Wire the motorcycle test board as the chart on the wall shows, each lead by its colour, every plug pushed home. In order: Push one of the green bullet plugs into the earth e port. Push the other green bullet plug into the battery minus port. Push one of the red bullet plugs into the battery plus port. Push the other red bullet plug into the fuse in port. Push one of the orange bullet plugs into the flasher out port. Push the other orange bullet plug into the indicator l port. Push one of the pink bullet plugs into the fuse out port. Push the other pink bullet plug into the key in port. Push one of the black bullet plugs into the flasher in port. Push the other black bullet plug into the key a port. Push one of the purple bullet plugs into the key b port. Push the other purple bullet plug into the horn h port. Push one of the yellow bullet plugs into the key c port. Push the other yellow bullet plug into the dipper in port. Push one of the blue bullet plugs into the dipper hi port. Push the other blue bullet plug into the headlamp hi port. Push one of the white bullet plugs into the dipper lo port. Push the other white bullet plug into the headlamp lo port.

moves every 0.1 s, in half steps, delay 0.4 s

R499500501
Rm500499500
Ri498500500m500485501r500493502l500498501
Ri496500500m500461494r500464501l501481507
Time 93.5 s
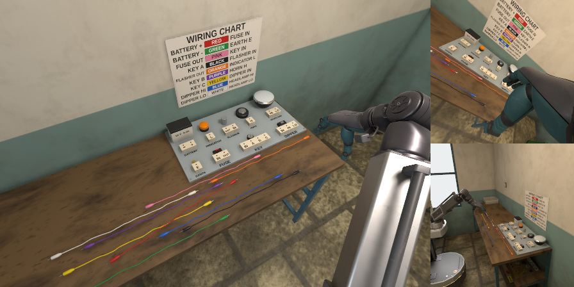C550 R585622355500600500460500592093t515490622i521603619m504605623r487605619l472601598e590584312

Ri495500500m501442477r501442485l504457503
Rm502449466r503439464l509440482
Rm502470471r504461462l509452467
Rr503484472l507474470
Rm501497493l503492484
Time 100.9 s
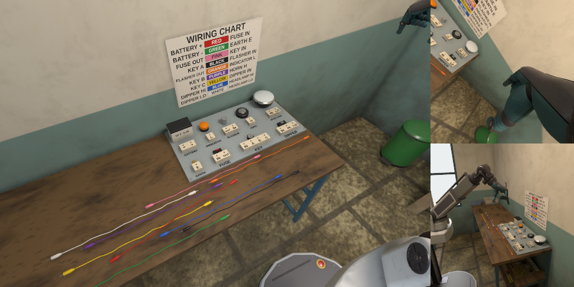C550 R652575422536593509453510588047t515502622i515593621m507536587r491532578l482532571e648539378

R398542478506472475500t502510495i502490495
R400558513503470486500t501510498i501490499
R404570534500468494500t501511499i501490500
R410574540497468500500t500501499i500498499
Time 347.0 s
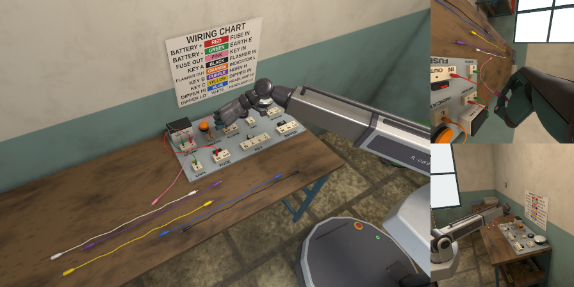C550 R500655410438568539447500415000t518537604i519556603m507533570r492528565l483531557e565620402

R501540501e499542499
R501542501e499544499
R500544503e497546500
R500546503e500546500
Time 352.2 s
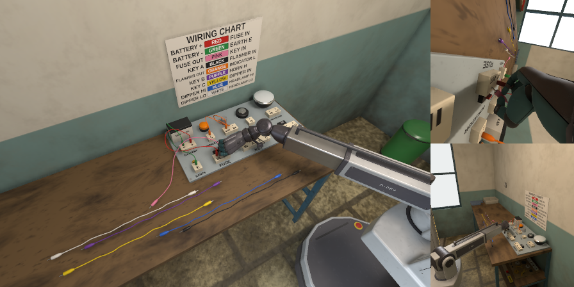C550 R502693410428553545447500415000t519537605i520556602m507533570r492528565l483531557e572664399

R504498499i500497499m500500504r500501501l501500504
R503502500t500503498m500500504r500500501
R504504501501500501500m500501504r500500501l500500504
R506504500509500514500i501497498r500500501
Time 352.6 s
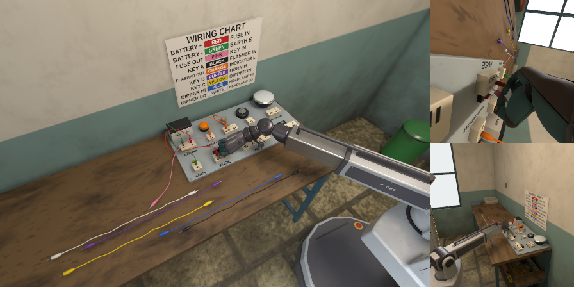C550 R503692410428553545447500415000t519537605i519556603m507533570r492529565l483531557e573663399

R508502497514500525500m500501503r500500501l500500503
R513500496516500527500l501500503
R511498497514500520500r499500501
R510500496509500511500
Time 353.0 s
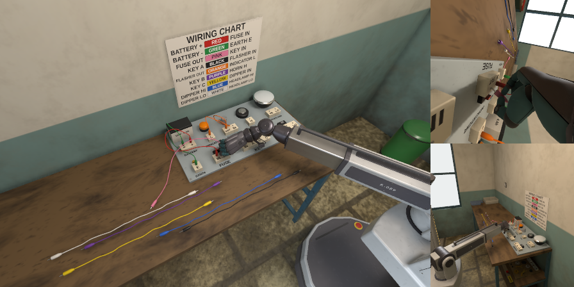C550 R503692409427551545447500415000t518537605i519556603m507533575r492529568l483531560e573663399

R508500494
hold
hold
hold
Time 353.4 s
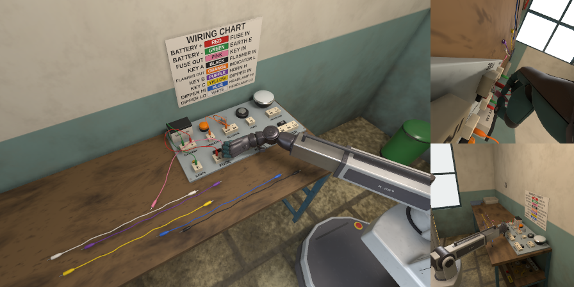C550 R505692409420535550447500415000t518537605i520556603m507534577r492529570l483531562e579670395

hold
hold
hold
hold
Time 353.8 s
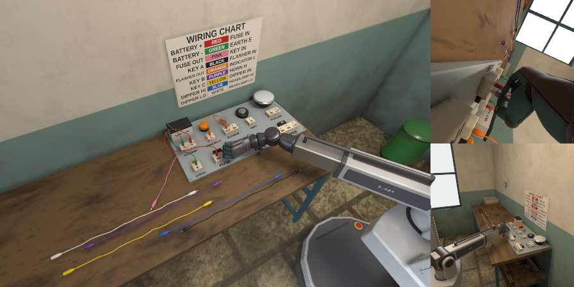C550 R505692408420532550447500415000t518537605i520556603m507534577r492529571l483531563e580671394

hold
R501500501503500500500t500504498m500500501
R503500500506500500500t501506497i501495497m500499498r500500497l501500499
R503500500506500500500m500499496r500499496l501500497
Ri501494497l501500497
R501500501m500499496r500499496l501500497
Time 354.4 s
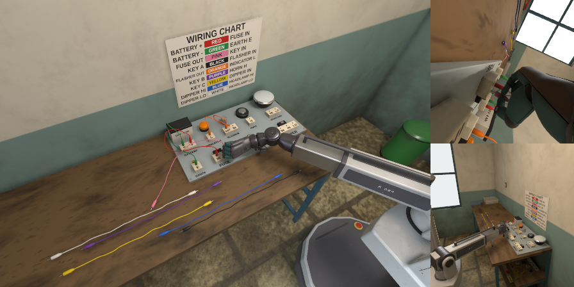C550 R505692408420532550447500415000t518537605i520556603m507534577r492529571l483531563e580671394

hold
R503500503i500494496m500500497r500500497l501500498
hold
R500502503
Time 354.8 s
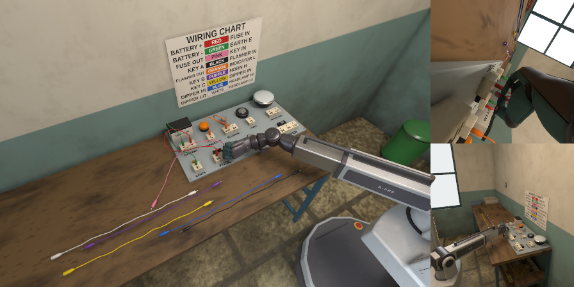C550 R506692407420531551447503415000t518537605i520556603m507533574r492529568l483531560e581671393

Rm500500499r500501498
R499502501
R500502500t501508496i501493496
R503502500t501509495i502492495
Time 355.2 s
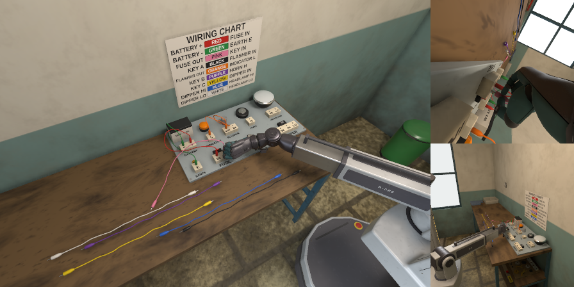C550 R506692407420531551447503415000t518537605i519556603m507532571r492528565l483530558e581671393

Rt501510494i502491494
R503504503t502511493i502490493
R501504504t502513493i501489492
Rt503513492i502488491
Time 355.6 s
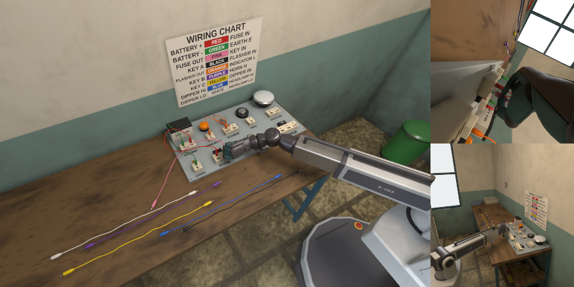C550 R505692407420531551447503415000t518537605i519556603m507532570r492529564l483530557e580671393

R499502501
R499504501i503489492
hold
hold
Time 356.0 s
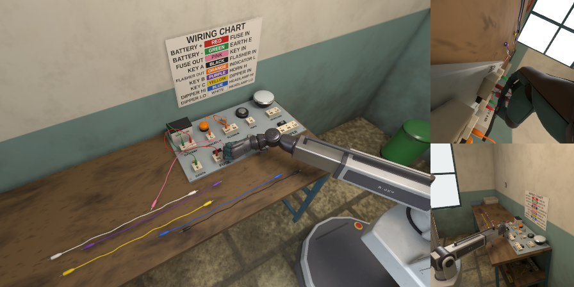C550 R506693407420531551447503415000t517537605i520556603m507532570r492529564l483530557e581672393

hold
hold
R501502501
hold
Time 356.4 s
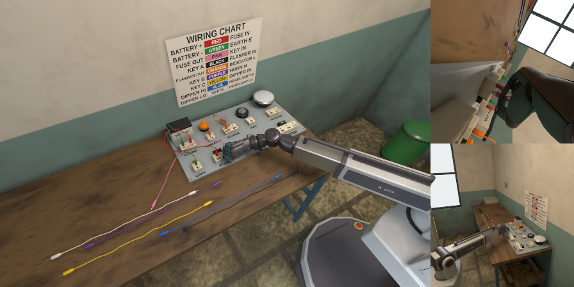C550 R506693407420531551447503415000t517537605i519556603m507532570r492529564l483530557e581672393

R501502501501500501500
R500502500503500500500
R501502499503500500500
R503502500
hold
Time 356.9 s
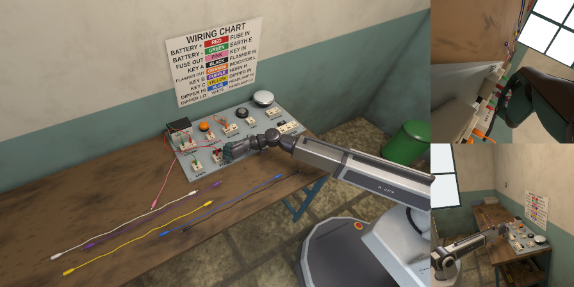C550 R506693407420531551447503415000t517537605i519556603m507532570r492529564l483530557e581672393

R501502504
R499504504
R497504503
R499504501
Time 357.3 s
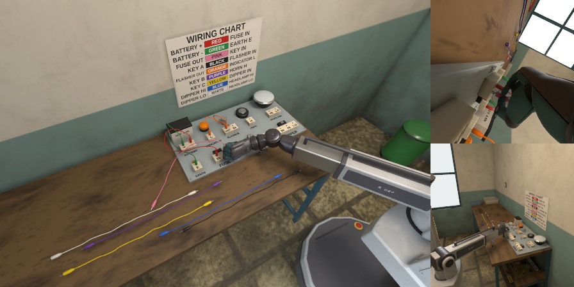C550 R506693407420530552447505415000t517537605i519556603m507532570r492529564l483530557e581672393

R501504499
R501506499
R501506501
hold
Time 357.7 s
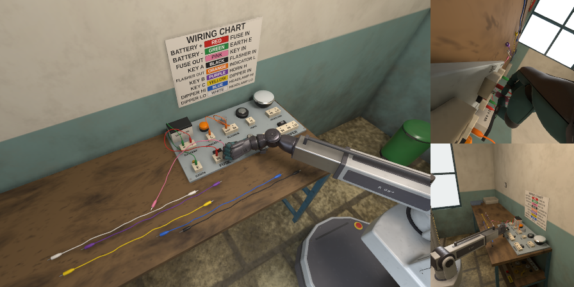C550 R506693407420530552447505415000t517537605i519556603m507532570r492529564l483530557e581672393

R501502504
R500502503
hold
R500504500
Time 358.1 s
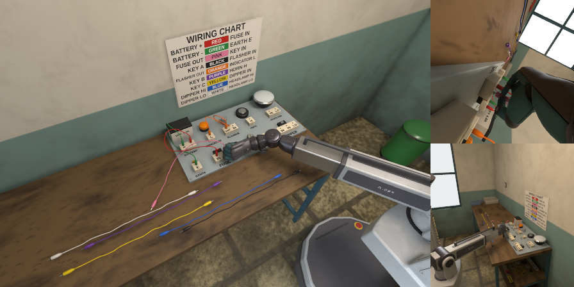C550 R506693407420530552447505415000t517537605i519556603m507532570r492529564l483530557e581672393

hold
hold
hold
Rt503512493
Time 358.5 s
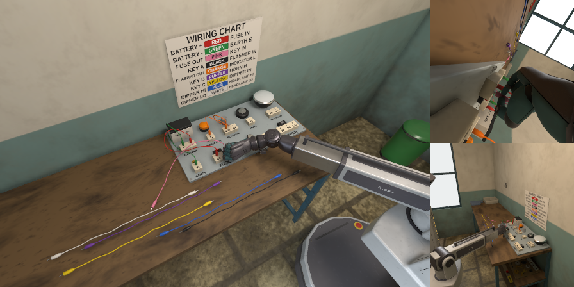C550 R506694407420530552447505415000t518537605i519556603m507532570r492529564l483530557e581673393

Rt503509495i502492494
Rt501503498i501497498
Rt500499500i500501500r500500501l500500501
Rr500500501l501500500
Rt500499500i499501500r500500499l501500500
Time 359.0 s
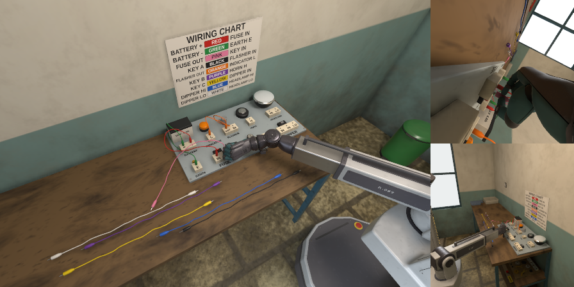C550 R506694407420530552447505415000t517537605i519556603m507532570r492529564l483530557e581673393

Rt500498500r500500499l500500499
Rt500496501i499503501
Rt500494501i499507502m500500504r499500503l500500502
Rt500497499m500501507r499499505l500501508
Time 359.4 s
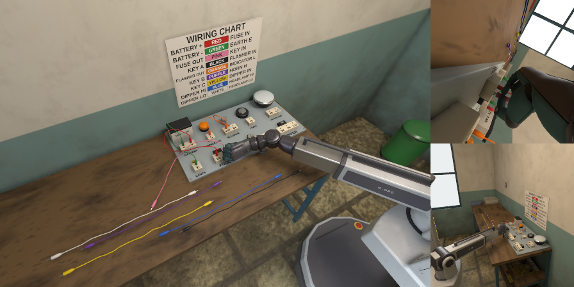C550 R506694407420530552447505415000t517536605i519557603m507532570r493529565l483530557e581673393

Rt500500499i499503501m499503512r499501509l500500507
R500496503499500499500t500502499l500501509
R499490504490500490500l500501506
R496484507482500479500m500501503r500501503l500501505
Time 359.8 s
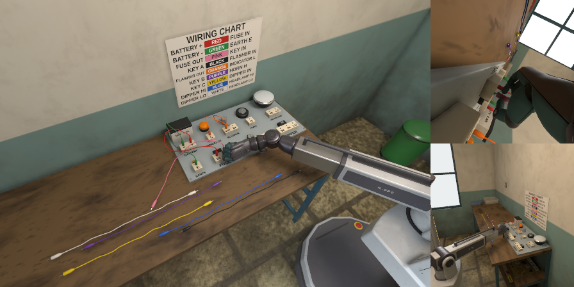C550 R505694407420530552447505415001t517531606i518561604m507532572r492529566l483530558e581673393

R493482507477502475500m500501503r500501503
R493482507479502476500m500501503
R496488507486500486500m500501503l500501502
R500496506494500494500r500501501l500501502
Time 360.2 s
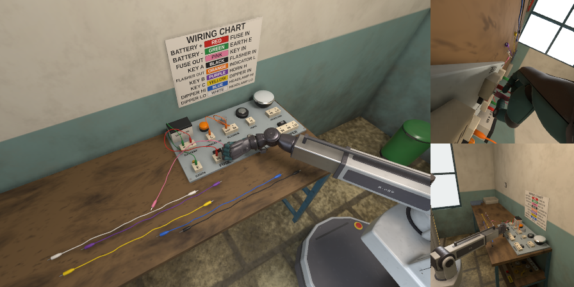C550 R505693407421536550447503415002t517532604i518563605m506535582r492530575l482531567e580671393

hold
Rt500501500i500498500
Rt500505500i501495499
hold
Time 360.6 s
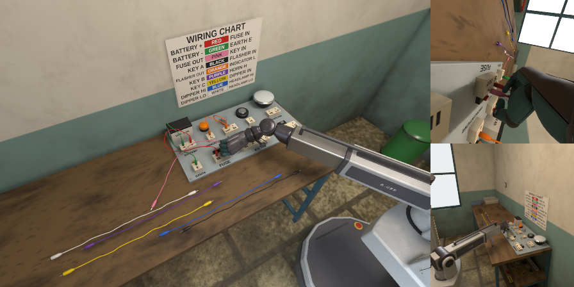C550 R504691408428553545447500415002t517533604i518563605m506536586r492531578l482532569e575662397

Ri501495499
Ri500500499
Rt500499499i500499499
Rt501501498i501496498m500500499r500499498l501500499
Rt501504497i501492496m500498496r500499496l501499497
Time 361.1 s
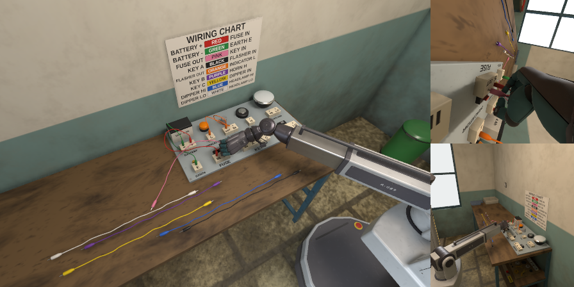C550 R504691408428553545447500415000t517535604i519560605m506536586r492532579l482532570e574662398

Rt501507496i502490495m500498496l502499496
Rt501508496i502491495m500498496r500499496l502499496
Rt501509496m500498496r500499496l502499496
Ri501491495m500499496r500499496l501499496
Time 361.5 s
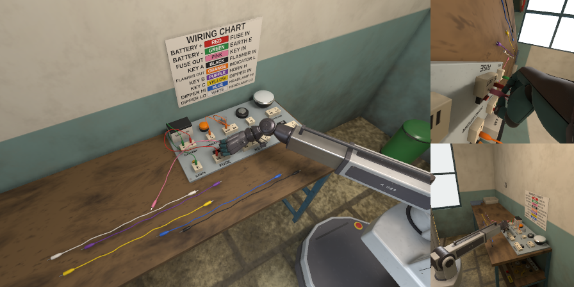C550 R504691408428553545447500415000t517537604i519558604m506536586r492532578l482532570e575662398

Rt501509495i500491494m500499496r500499496l501499496
Rt501510495m500499496r500499496l500500497
Rm500499496r500499496l500500497
Rm501499496r500499496
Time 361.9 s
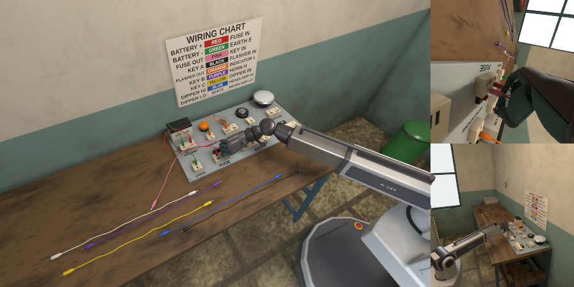C550 R504691408428553545447500415000t518538603i521555603m506534581r492530574l484531565e574662398

Rt502512493i502489493m500500496r500499496l500501498
Rt504520486i504483486r500500497
Rt505525480i506479480m500501498r500500497
Ri505479480m500500498r500500497
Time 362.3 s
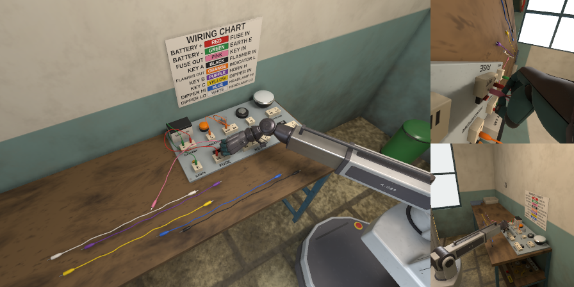C550 R504691408428553545447500415000t517539603i520555602m506532575r492529569l484530560e574662398

Rt506523481i505481483l501500500
R504504501i505481482r500500497
R504510501m500500499
R504514501t506522481
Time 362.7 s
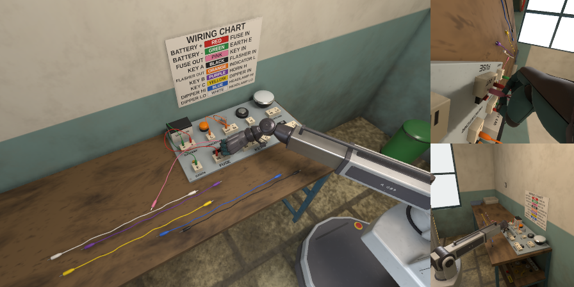C550 R504691408428553545447500415000t516543601i520552601m507533572r492528566l483531558e574662398

R503516503i505480480
R503520503
R503520503
R504514501t507522481i505479479
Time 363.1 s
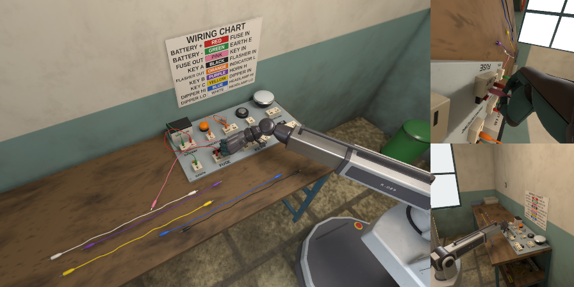C550 R504691409428553545447500415000t516544602i520552601m507532570r492528565l483531557e574662398

R506514500
Rt508522481
R506512500
Rt510521482
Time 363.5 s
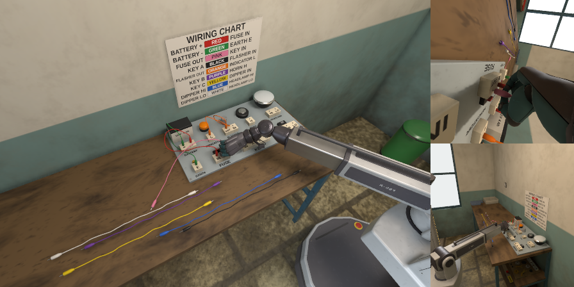C550 R503694409428553545447500415000t514545602i520551602m507532569r493528565l484531557e573664398

R507510501
Ri506480479
hold
R506508503t510519484i505480480l500501500
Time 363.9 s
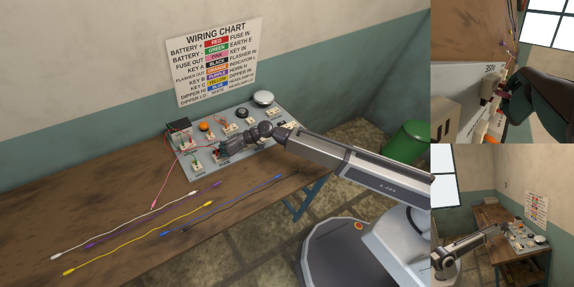C550 R503695409428553545447500415000t512547601i520550602m507532568r493528565l484531557e573665398

R503506503t509516488i504483484m501500501r499500497l500500499
R501502501t508512492i503486488l500500499
R501500501500500500500t507508496i502490492m500500501
R503498503499500499500t507505498i502493494
R503496503497498497500t507504498i502494495m500501501
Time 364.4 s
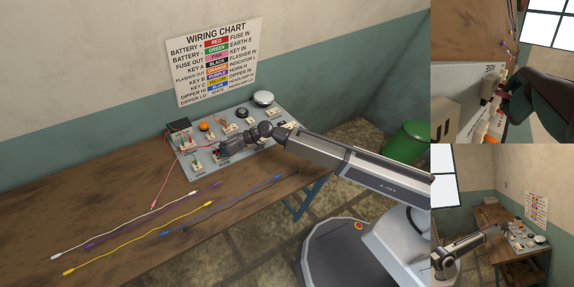C550 R503695409429553545447500415000t512548601i520549602m507532568r492528564l483531556e573665398

R503492503497500497500t506504498i501494495r500501499l501500501
Rt505504499i501495496m500501501r500501500l501500502
R501496501t505503500i501496497m500501504r500501501l501500504
Rm500501506r500501503l501500505
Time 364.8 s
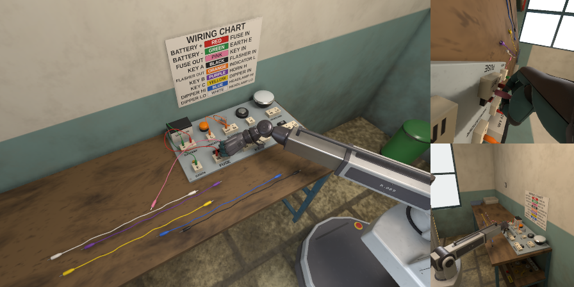C550 R503694409429554545447501415000t512545603i520550603m507532568r492528563l483531555e572664398

Rt504503498m500501506r499501504l500500506
Rm499500505
Rm499500504r499500502l500500504
hold
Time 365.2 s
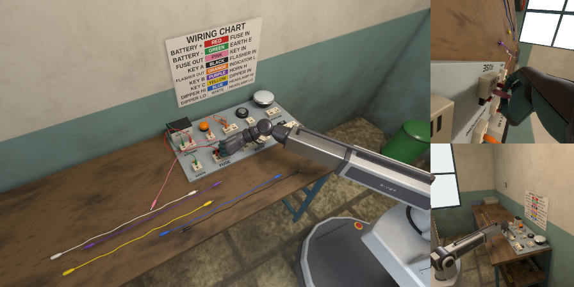C550 R503694409430556545446500416000t514544604i521551603m507533571r492529565l483531557e572663398

Rm500501503
hold
Rr500500499
hold
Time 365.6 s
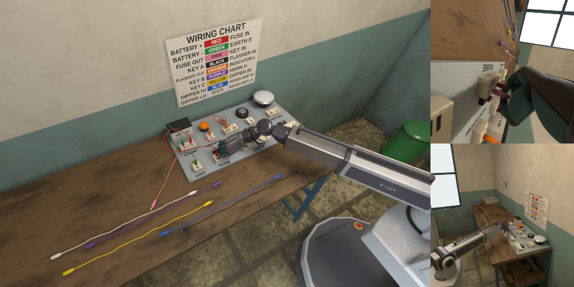C550 R503693409430556545447500415000t514543604i520551603m507533575r492530569l483531561e572663398

Rt504505497i501495495r500500498
Rt504506497i501494495m501500500r500500497l501500499
Rt504504497i501496496m500500501r500500498l501500500
Rt504498499i500503499m500501503r500501502l500500502
Rt503492501i499510501m499502508l500501505
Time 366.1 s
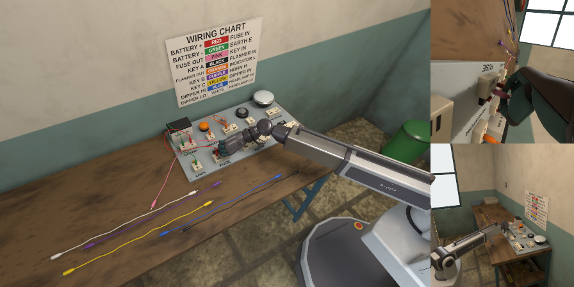C550 R503693409430556545447500415000t514543604i520551603m507533576r492529570l483531562e572663398

Rt502490501i498511502m499503509r500501503
Rt501491501i498508502m499504510r500501503
Rt501494500m500504510r500501503l500501502
Rt501498499m500503508r500501503l500501502
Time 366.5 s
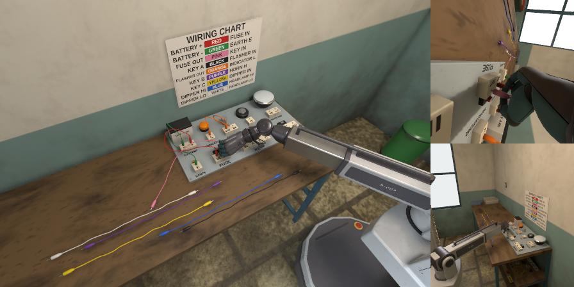C550 R503693409430556545447500415000t515543604i521552603m507533575r492530570l483531562e572663398

Rt501501499l500501502
R503496500501500501500m499502506r500500502l500501504
R508488500503500506500m500502504
R510488501t500503500i501496499m500500501
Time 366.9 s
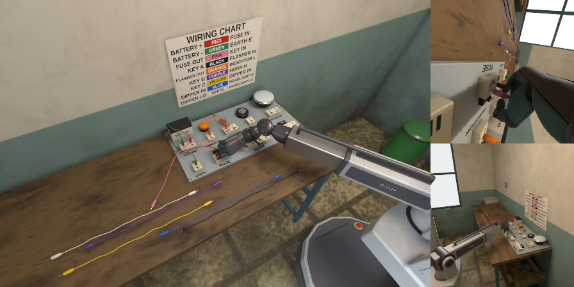C550 R503693409430556545447500415002t517532605i518563605m506536584r492531575l482532566e572663398

R506492503t500505500i501495499m500500498
Rm500499497l500500501
Ri500495499
Rt500499499i500499499
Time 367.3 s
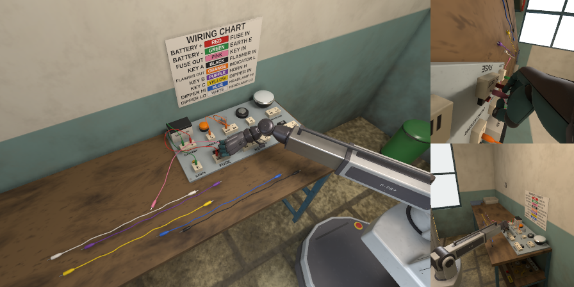C550 R504692408429554545447500415002t518532604i518563605m506537589r492532578l482533569e574663398

Rt500500498i501497498m500499498r500499498l500500499
Rt500504497i501495497m500498496r500499496l501499496
Rt500506497i501494497m500498496
Rt500506497i501494497m500498496r500499496l502499496
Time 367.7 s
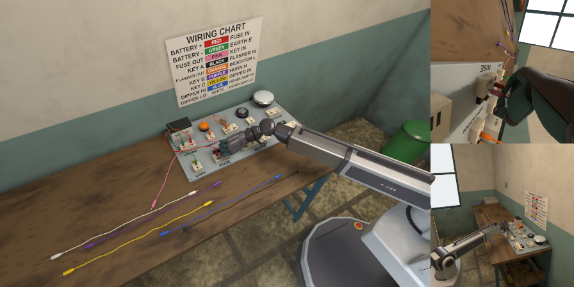C550 R504691408428553545447500415000t518536604i519559604m506537587r492532578l482533570e574662398

Rt500507497i501493497m500498496r500499496l502500496
Ri501493496m500498496r500499496l501500496
Rt501507497m500499496r500499496l501499496
Ri502492495m500499496r500499496l500499496
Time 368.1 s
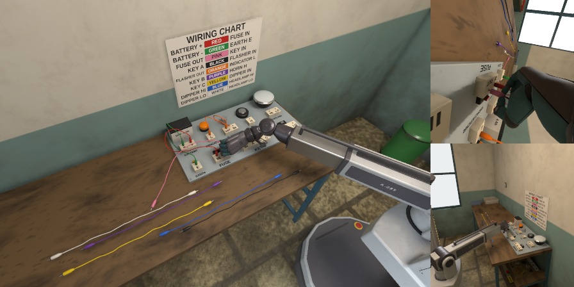C550 R504691408428553545447500415000t518537603i519557603m506535584r492531575l482532567e574662398

Rt502514492i503487491m500499496r500499496
Rt503521485i505481484m500499496r500499496
Rt503524482i505478481m500500496r500500496l500501498
Rt504526480i505479481r500500496
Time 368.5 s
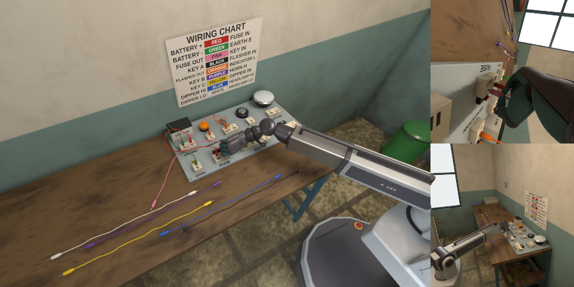C550 R504691408428553545447500415000t518537604i519557603m507533579r492530571l483531562e574662397

R501502501m500500497
R500506503t505526479m500500497r500500497
R500510503i505480482l501500500
R499514504
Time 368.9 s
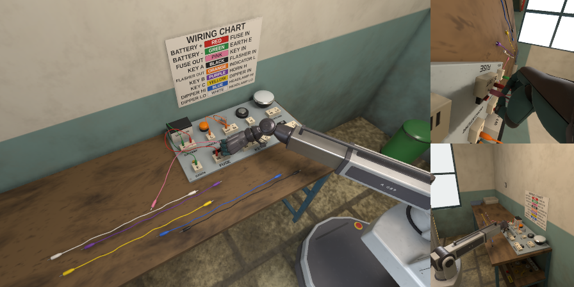C550 R504691408428553545447500415000t517538604i520554601m507532574r492529567l483531558e574662397

R500516506
R500518506
R499520507
R499520507
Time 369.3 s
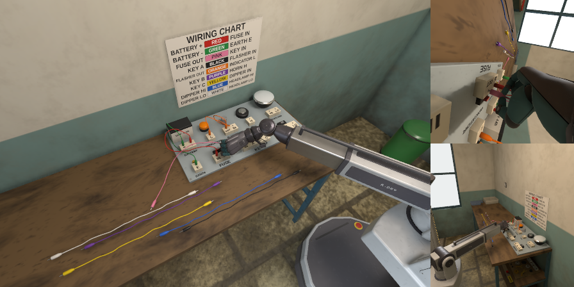C550 R504691408428553545447500415000t516538604i520554601m507532571r492529565l483531557e574662397

R499520507
R497522508
R497524508503498500500
R497524508
